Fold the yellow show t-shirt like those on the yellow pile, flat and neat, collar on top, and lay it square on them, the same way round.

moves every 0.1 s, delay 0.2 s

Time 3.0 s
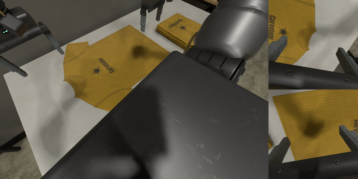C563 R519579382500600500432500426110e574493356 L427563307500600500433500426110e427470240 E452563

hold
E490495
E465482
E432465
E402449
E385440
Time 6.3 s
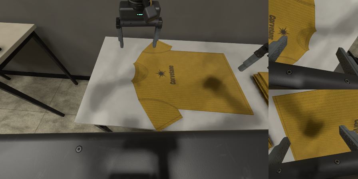C560 R622580318500600500400500500110e639494261 L504564335500600500400500500110e455471290 E500560

hold
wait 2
B497500505
B492500514
B486500524
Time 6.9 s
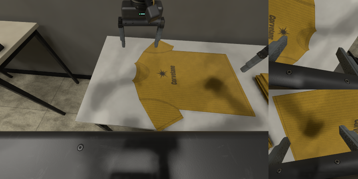C560 R622580318500600500400500500110e639494260 L504564335500600500400500500110e455471290 E500560

R498498499 L498499498 B480499532
B475499541
B470499549
B467498556
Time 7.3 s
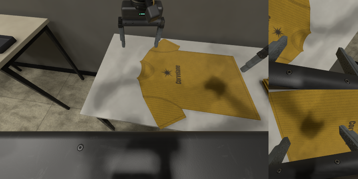C560 R622580318500600500400500500110e640494259 L504564335500600500400500500110e457471292 E500560

R500500500 B462498564
R499500500 L499499499 B458497569
L498499499 B455497574
B453497578
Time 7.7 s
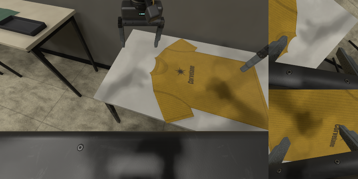C560 R622580318500600500400500500110e640494258 L504564335500600500400500500110e457471293 E500560

B451496580
B449496584
R500500500 B449496584
L500500499 B450496582
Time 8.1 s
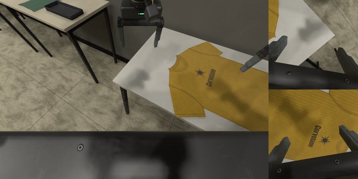C560 R622580318500600500400500500110e640494259 L504564335500600500400500500110e457471294 E500560

B450496583
B451496581
B452496578
B455496574
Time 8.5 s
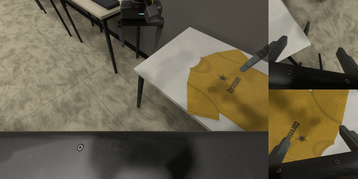C560 R622580318500600500400500500110e639494261 L504564335500600500400500500110e455471290 E500560

B458497568
B462497561
B465498555
R501501500 B470498548
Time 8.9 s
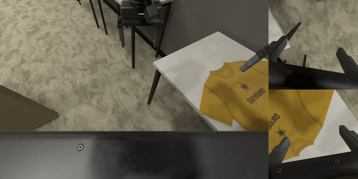C560 R622580318500600500400500500110e640494260 L504564335500600500400500500110e457471293 E500560

R501500500 L501500500 B475498540
R501500500 L501500500 B481499533
B486499524
R501501500 B491499515
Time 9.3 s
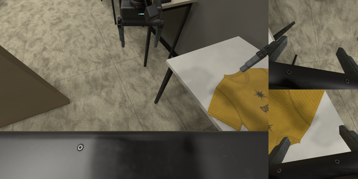C560 R622580318500600500400500500110e639494261 L504564335500600500400500500110e455471291 E500560

R502501500 L502500501
B499499497
L501500501 B498499489
R500500500 B495499480
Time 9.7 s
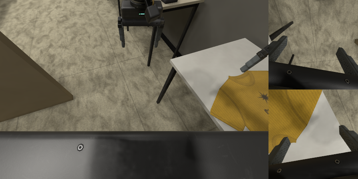C560 R622580318500600500400500500110e639494261 L504564335500600500400500500110e455471290 E500560

B492499471
R500499497 L501499497 B490499461
R501499497 B488500452
R501500498 B486500443
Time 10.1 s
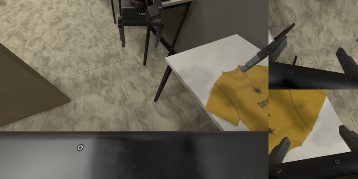C560 R622580318500600500400500500110e639494260 L504564335500600500400500500110e456471290 E500560

L501500500 B485500437
R500500499 B483500431
R500499499 B481501424
B480501417
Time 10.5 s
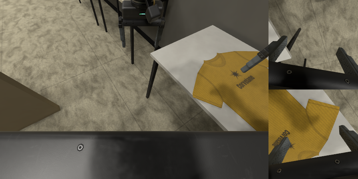C560 R622580317500600500400500500110e638494264 L504564335500600500400500500110e454471290 E500560

B479501413
L501499499 B478501411
R499500499 B477502407
B477502406
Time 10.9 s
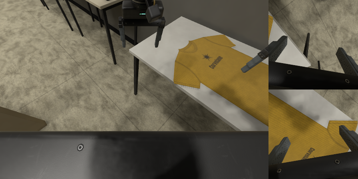C560 R622580317500600500400500500110e638494265 L505564335500600500400500500110e453471290 E500560

B477502407
B477502408
B478502409
B479502413
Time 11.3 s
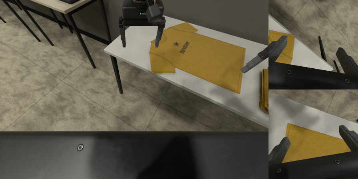C560 R622580317500600500400500500110e639494259 L505564335500600500400500500110e456471290 E500560

B479502417
B480502422
R499499500 B482502427
B484502434
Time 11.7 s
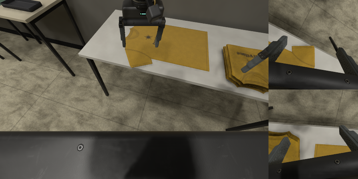C560 R622580317500600500400500500110e639494259 L505564335500600500400500500110e456471290 E500560

B485501441
R499500501 L498501501 B486501449
R498500501 B488501457
L498500500 B491501466
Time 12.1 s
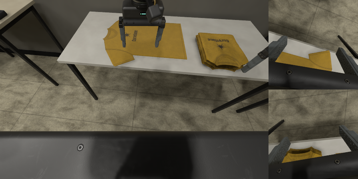C560 R622580317500600500400500500110e639494260 L504564335500600500400500500110e456471290 E500560

B494501475
R499500502 B496501484
R498500503 L498500501
L498500501
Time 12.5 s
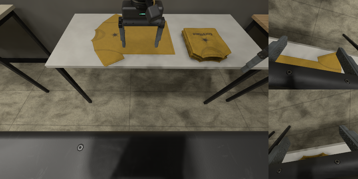C560 R622580318500600500400500500110e639494260 L504564335500600500400500500110e455471290 E500560

hold
R500499500
hold
hold
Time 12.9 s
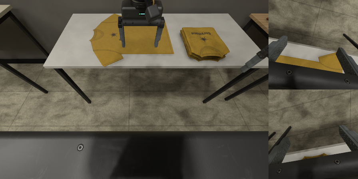C560 R622580318500600500400500500110e639494260 L504564335500600500400500500110e456471290 E500560

hold
hold
B500500500
R501500500
R502500499501501502500
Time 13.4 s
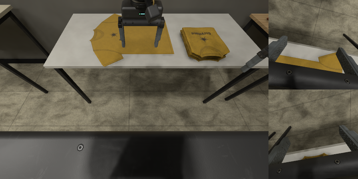C560 R622580318500600500400500500110e639494260 L504564335500600500400500500110e455471290 E500560

R504501498502501503500
R506502498502502505500
R509503498503502506500e510510486
R510505498504503508500e512513483
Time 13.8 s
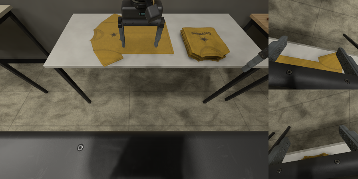C560 R623580317497600501400497501110e642496257 L504564335500600500400500500110e455471290 E500560

R510507497504502509500e514518481
R509509498505502511500e516524480
R508511499506502512500e517528479
R506514501507501513500e518533480
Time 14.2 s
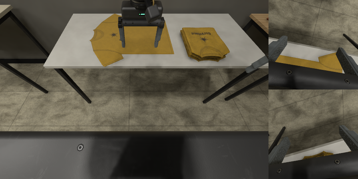C560 R627582317486599507401486504110e647503250 L504564335500600500400500500110e455471290 E500560

R504517503507500515500e518539482
R500520506508499516500e517544485
R495522509509498517500
R489524514510497517500
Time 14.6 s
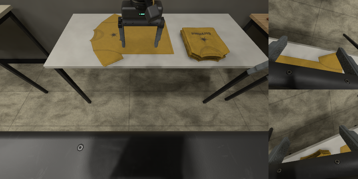C560 R629588317467593516406466503110e654518243 L504564335500600500400500500110e455471290 E500560

R482525518510495517500e510554502
R475525523511493517500e506555510
R468523529512491517500
R460521534512489517500e499553528
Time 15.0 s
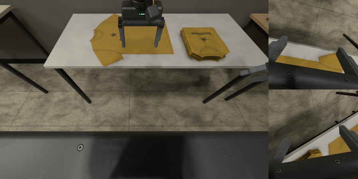C560 R623599324442577526419443489110e658539243 L504564335500600500400500500110e455471290 E500560

R453518536513488516500e495549534
R445511541514485514500e488544543
R439507541514484513500e484538549
R435501542515483510500e480529555
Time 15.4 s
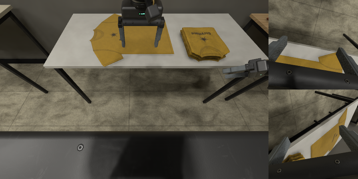C560 R605607339422557526437430465110e656560256 L504564335500600500400500500110e455471290 E500560

R431497539515482508500e476519558
R429494536515481505500e472509561
R429494531514480501500e467501561
R431497526513480497500e464492562
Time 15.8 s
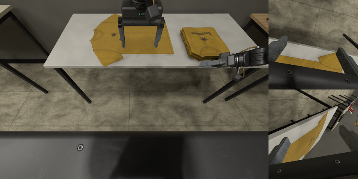C560 R578606354411543515458434438110e647568279 L504564335500600500400500500110e455471290 E500560

R436500520511480492500e461482559
R443505515510480487500e457475556
R452508511510480483500e455468551
R464511509509482480500e455463544
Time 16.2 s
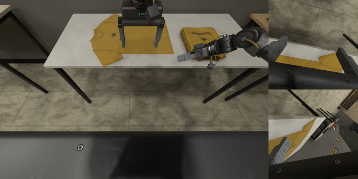C560 R552606363413550496474449418110e631562304 L504564335500600500400500500110e455471290 E500560

R476510508510483477500e456458536
R488508509510484476500e457457531
R498504511510485475500e456456525
R506500513510487475500e458458519
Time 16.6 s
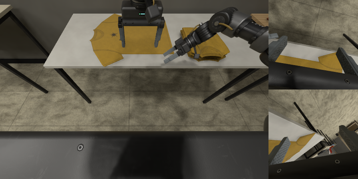C560 R541610366431571486482465408110e613547319 L504564335500600500400500500110e456471290 E500560

R512496514510489475500e460460514
R516492515510490476500e462463510
R519488516509491477500e465465506
R520486515508493479500e469470503
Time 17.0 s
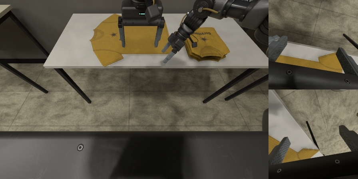C560 R544610372461591487490482402110e598531325 L504564335500600500400500500110e456471290 E500560

R519484513507494482500e474474501
R517484512506495485500
R514486510505496488500
R511489507504498490500
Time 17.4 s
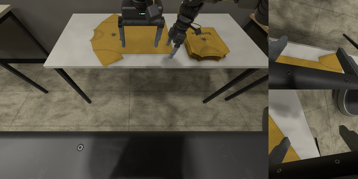C560 R552604378488599495497495400110e587520326 L504564335500600500400500500110e456471290 E500560

R507492504503499493500
R503496502
hold
hold
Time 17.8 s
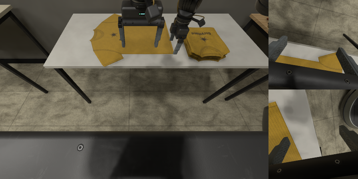C560 R556599380500600500500500400110e583516326 L504564335500600500400500500110e456471290 E500560

hold
hold
L499500501500499500500
L499499503500496499500
L498498506501491499500
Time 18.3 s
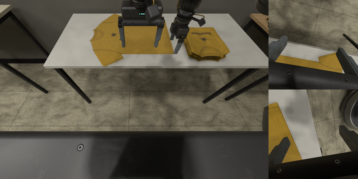C560 R556600380500600500500500400110e583517326 L504564335500600500400500499110e455471290 E500560

L497498510501486498500
L495498513501482497500
L494498517501477496500
L491497520501472496500
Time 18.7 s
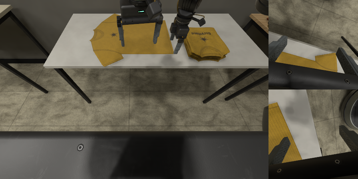C560 R556600380500600500500500400110e583517326 L503563340503600501402503478110e453472293 E500560

L489497523500469496500
L486498525500465495500e485507512
L484499528500461495500e483508513
L480500530499456494500e481509515
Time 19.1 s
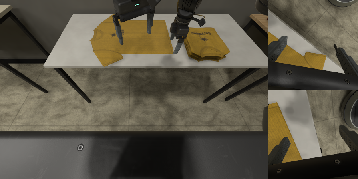C560 R556600380500600500500500400110e583516326 L498562349508600504422509438110e447474297 E500560

L476500533498453494500e478511516
L472503534497450493500e477513517
L468505534496448493500e475515517
L464507533496446493500e474516516
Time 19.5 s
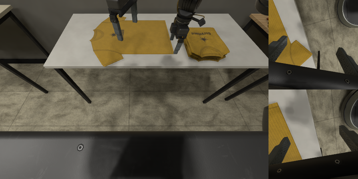C560 R556600380500600500500500400110e583517326 L488563362513599508478510403110e439479304 E500560

L460509532495443494500e474518516
L456512530494442494500e474519515
L452515528493441494500e473520514
L449518526493441494500e473521513
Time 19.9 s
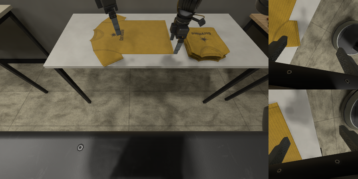C560 R556600380500600500500500400110e583517326 L472567375515598511554501416110e428486310 E500560

L448519523493441495500e473522512
L447521519493441496500e474522511
L446523515493442496500e474522510
L445524511493443497500e475522508
